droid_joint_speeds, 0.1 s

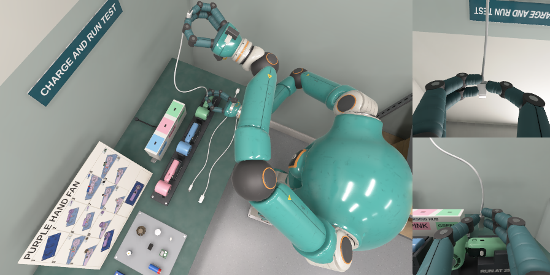R joints 51 50 -54 122 142 76 -7, 584 -176 138, 100 -7 2, -7 -99 8, 3, tips 0 -10 145, 12 9 147, -12 10 147. L joints 145 28 -89 82 18 -80 8, 625 -116 596, 95 -4 30, 5 100 -1, 8, tips 0 16 129, 12 -7 130, -12 -11 131. Torso joints 428. Base. Camera 394 303 1012, 13 -32 -94, -92 -40 1

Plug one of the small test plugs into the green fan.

[-0.08, -0.06, -0.05, -0.14, -0.15, -0.08, 0.11, 1.00, 0.000, 0.000, 0.000, 0.000, 0.000, 0.000, 0.000, 0.000, 0.000, 0.00, 0.00, 0.00, 0.00, 0.00, 0.00, 0.00, 1.00, 0.000, 0.000, 0.000, 0.000, 0.000, 0.000, 0.000, 0.000, 0.000, 0.000, 0.000, 0.000, 0.00]
